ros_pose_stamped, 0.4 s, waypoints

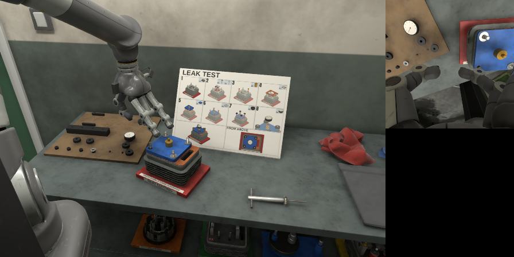R 483 -209 174, 0 -1 -100, -72 -69 1, 33, tips 0 -30 158, 30 125 157, 0 27 160, -30 125 157. Base. Camera -328 -270 622, 85 -14 -52, -16 -99 0
pose: {position: {x: 0.4833, y: -0.2092, z: 0.1742}, orientation: {x: 0.920, y: -0.391, z: 0.003, w: 0.005}}
gripper: {position: 0.0331}
thumb: {thumb_x: 0.0000, thumb_y: -0.0297, thumb_z: 0.1578}
index: {index_x: 0.0303, index_y: 0.1246, index_z: 0.1571}
middle: {middle_x: 0.0000, middle_y: 0.0266, middle_z: 0.1603}
ring: {ring_x: -0.0303, ring_y: 0.1245, ring_z: 0.1570}
base: {forward: 0.0000, left: 0.0000, turn_left: 0.000}

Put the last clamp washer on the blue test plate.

pose: {position: {x: 0.5398, y: -0.0811, z: 0.1547}, orientation: {x: 0.924, y: -0.382, z: -0.001, w: 0.001}}
gripper: {position: 0.0328}
thumb: {thumb_x: 0.0000, thumb_y: -0.0296, thumb_z: 0.1579}
index: {index_x: 0.0303, index_y: 0.1246, index_z: 0.1570}
middle: {middle_x: 0.0000, middle_y: 0.0267, middle_z: 0.1602}
ring: {ring_x: -0.0303, ring_y: 0.1246, ring_z: 0.1569}
